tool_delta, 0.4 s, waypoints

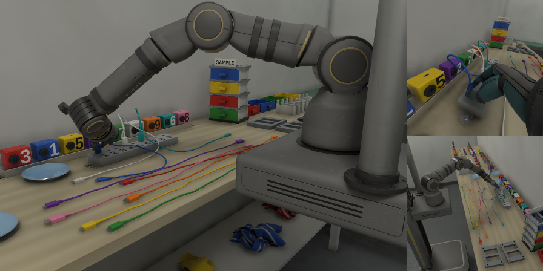R -279 282 916, -47 76 45, 60 -10 80, 3, tips 14 29 104, 14 51 106, 6 38 53. Base. Camera 326, 0 26 96, 100 0 0

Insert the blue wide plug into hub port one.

R502500498500500500502t500499500i500501500m500500500 B500500500
